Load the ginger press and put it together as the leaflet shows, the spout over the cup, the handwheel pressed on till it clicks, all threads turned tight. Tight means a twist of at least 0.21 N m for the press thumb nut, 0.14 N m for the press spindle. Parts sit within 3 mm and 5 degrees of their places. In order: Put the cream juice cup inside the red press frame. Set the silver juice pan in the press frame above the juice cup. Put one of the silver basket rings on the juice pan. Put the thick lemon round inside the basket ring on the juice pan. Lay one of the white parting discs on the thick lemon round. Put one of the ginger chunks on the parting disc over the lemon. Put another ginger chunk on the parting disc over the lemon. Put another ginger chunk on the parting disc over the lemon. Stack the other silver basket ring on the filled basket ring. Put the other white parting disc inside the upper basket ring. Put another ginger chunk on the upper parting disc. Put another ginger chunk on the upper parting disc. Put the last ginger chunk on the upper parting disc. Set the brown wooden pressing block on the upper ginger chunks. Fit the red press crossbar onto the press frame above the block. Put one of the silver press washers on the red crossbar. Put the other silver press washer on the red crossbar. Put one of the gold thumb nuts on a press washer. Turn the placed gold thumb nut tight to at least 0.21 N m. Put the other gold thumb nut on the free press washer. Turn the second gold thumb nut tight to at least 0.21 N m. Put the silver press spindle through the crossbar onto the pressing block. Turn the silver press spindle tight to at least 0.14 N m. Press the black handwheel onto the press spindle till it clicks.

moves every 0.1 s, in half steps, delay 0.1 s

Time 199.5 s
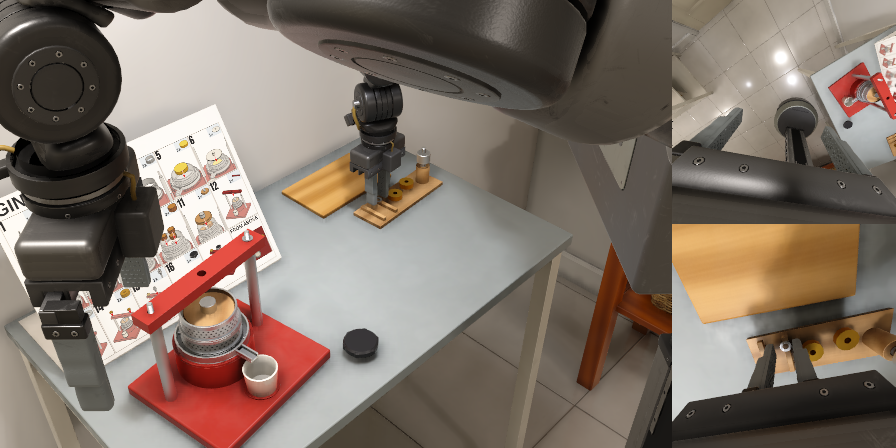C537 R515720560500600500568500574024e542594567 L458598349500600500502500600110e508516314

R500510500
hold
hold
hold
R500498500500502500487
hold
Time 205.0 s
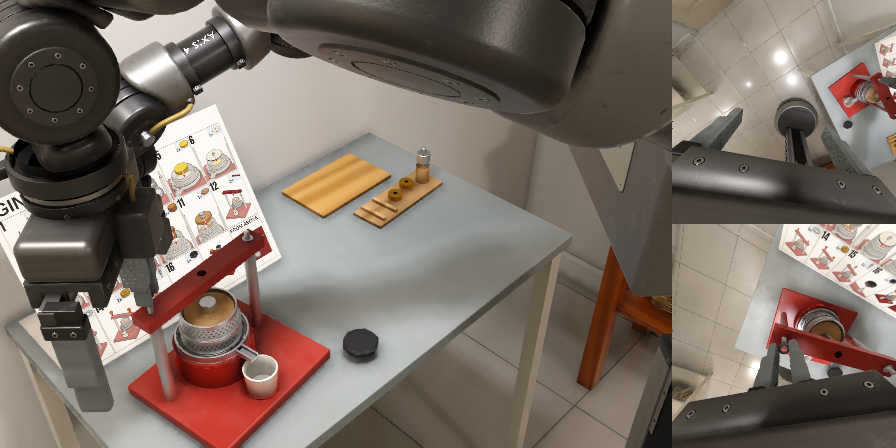C537 R434669437500600500513500599015e487580461 L458598349500600500502500600110e508517314

R500510500
R500510500
R500510500
R500512500
R502512500
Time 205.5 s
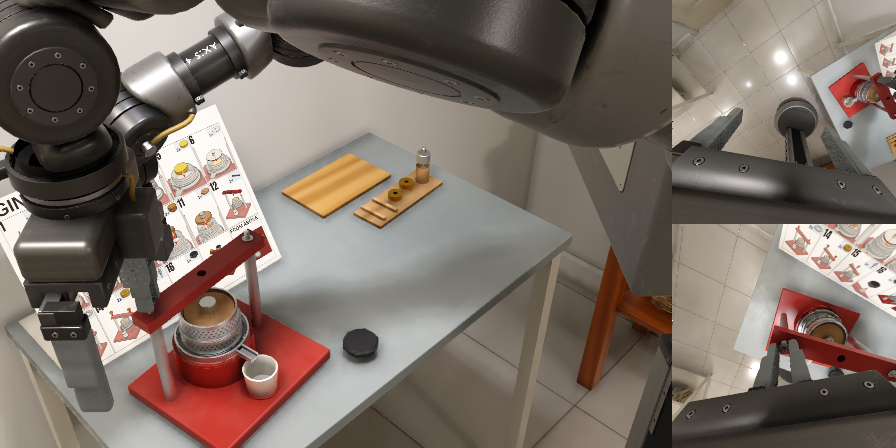C537 R433672437500600500513500599015e487582460 L458598349500600500502500600110e508517314

R502510500
R500510500
R500510500
hold
R500502500500500500510
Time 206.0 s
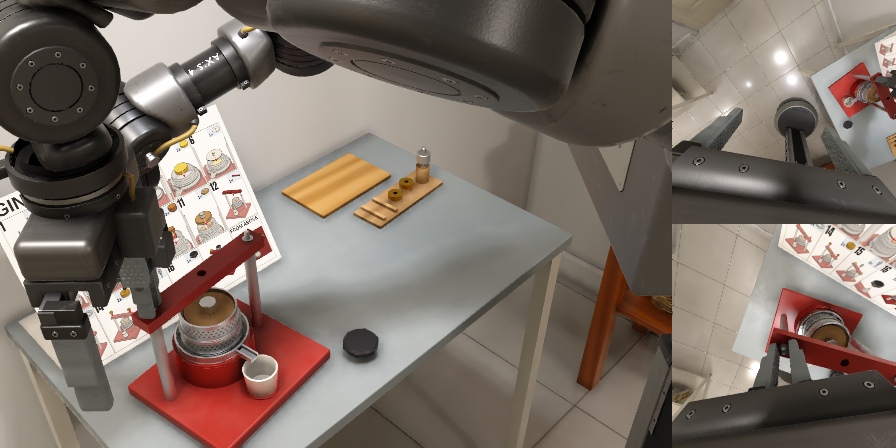C537 R433675437500600500513500599015e488584458 L458598349500600500502500600110e508517314

R500500500500500500509
hold
hold
hold
hold
R502480500
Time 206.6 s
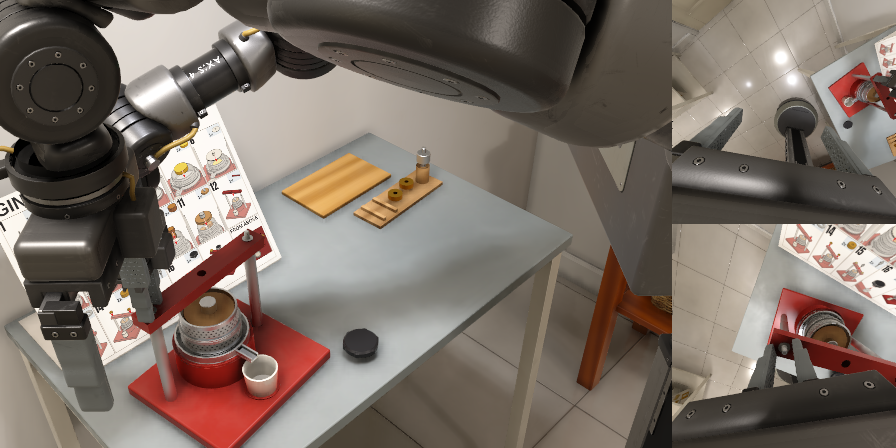C537 R433675437500600500513500599024e488585458 L458598349500600500502500600110e508517314

R508464503
R533462510500496500500
R564474517500492500500
R590486521498490500500
R607500526498488500518
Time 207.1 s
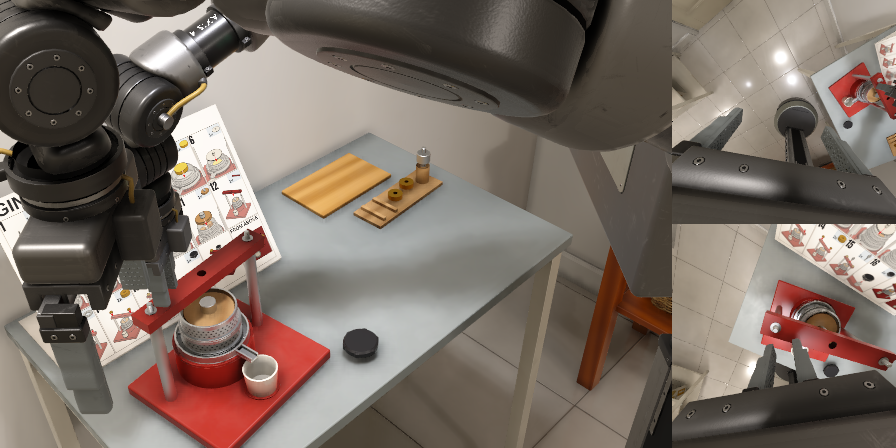C537 R441669438500600501509499600024e484577472 L457599349500600500502500600110e508517314

R617510528498488500500
R621516527500488498500
R620520533500488498500e510514575
R617522540500488498500e511512567
R608524555500488498500
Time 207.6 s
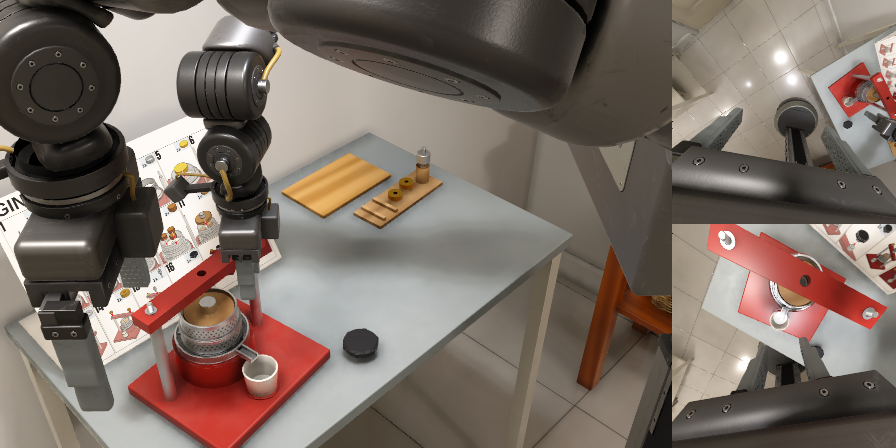C537 R469671445499600500499500600042e485578497 L458598349500600500502500600110e508517314

R598528569498488498500
R582532589500488498500
R566532600500488498500
R553530606500488498500
R546532609500488498500
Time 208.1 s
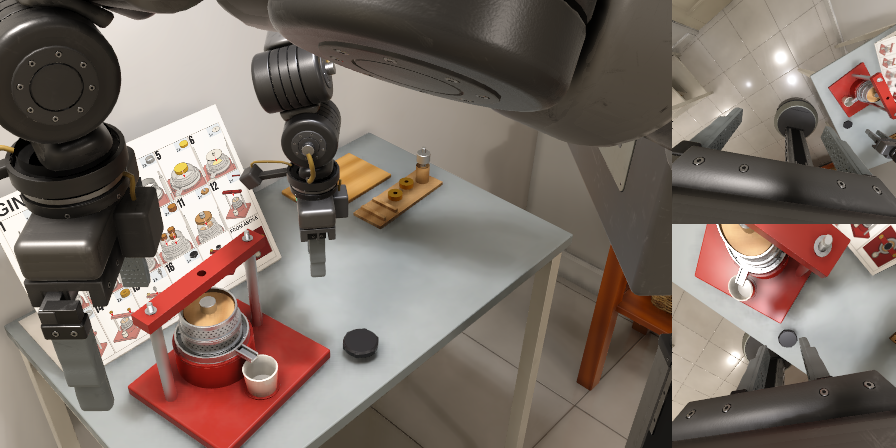C537 R490678465499600500489500599042e491583517 L458598349500600500502500600110e508517314

R540532610500488498500
R540532612500488498500e564504602
R538530612500488500500
R537530614500488500500
R538530612500488500500
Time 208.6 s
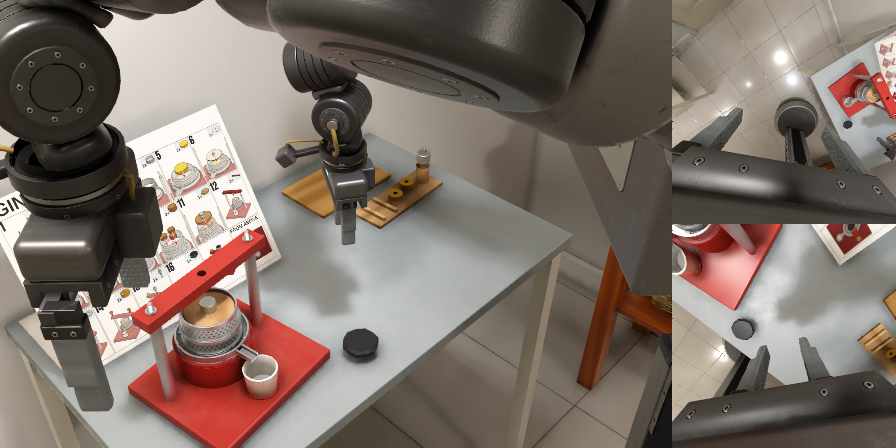C537 R499686492500600500479500598042e505585542 L458598349500600500502500600110e508517314

R538532612500488500500
R538530612500488500500
R538530612500488500500
R538530612500488500500
R538532612500488500500e583488549
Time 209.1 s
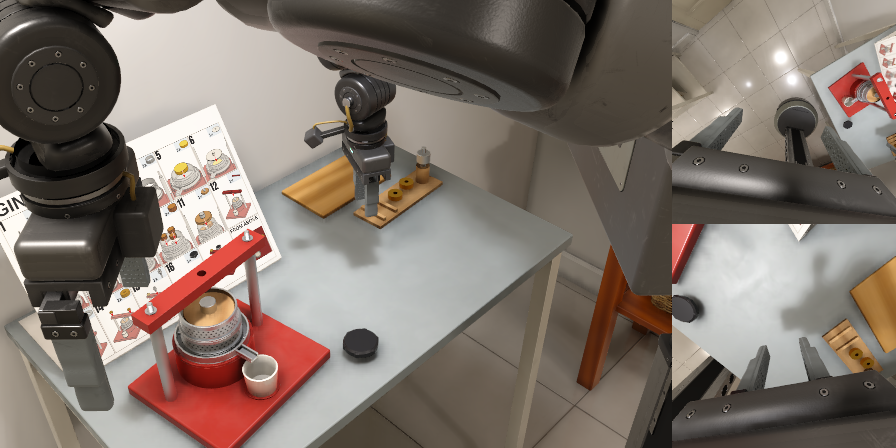C537 R509694520500600500469500595042e528586562 L458598349500600500502500600110e508517314

R538530612500488500500
R538530612500488502500
R538532612500488502500
R538534612500488500500
R534536601500488500500
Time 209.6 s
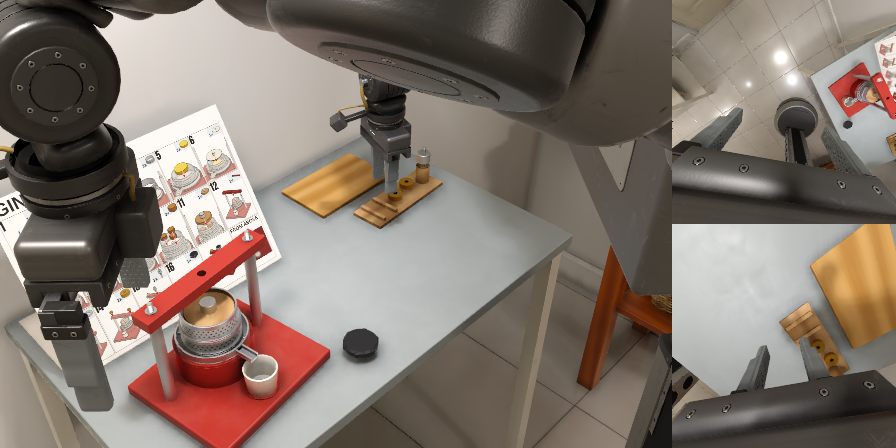C537 R518702547500600500459500591042e547584572 L458598349500600500502500600110e508517314

R530538588502490500500
R520536562
R512532535
R506522515
hold
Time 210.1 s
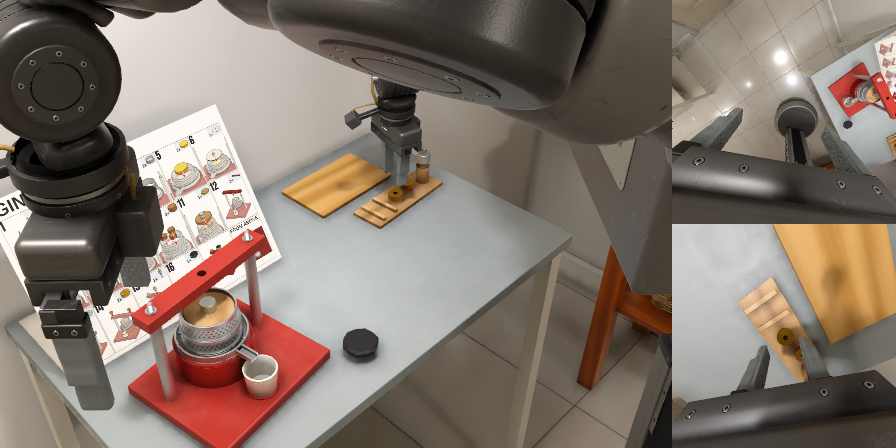C537 R524710563500600500454500589042e553586573 L458598349500600500502500600110e508517314

hold
hold
R500512500
R500528500
R502542500
R500546498
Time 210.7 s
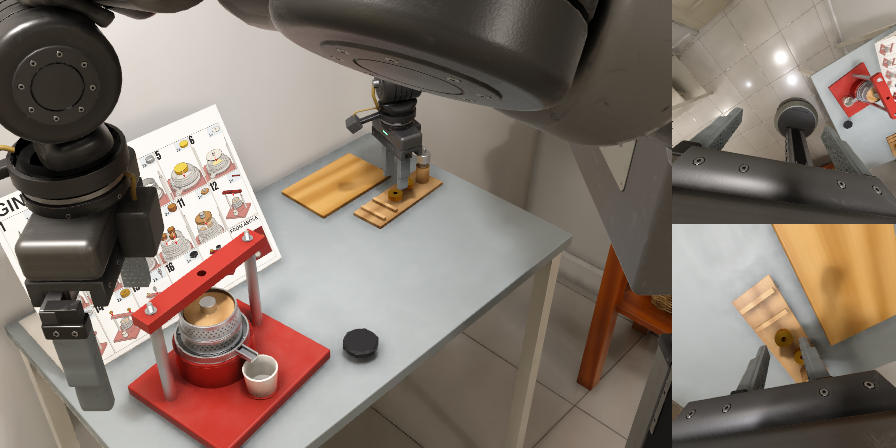C537 R524713564500600500454500589042e552588573 L458598349500600500502500600110e508517314

R502540500
R500528500
R500514500
hold
hold
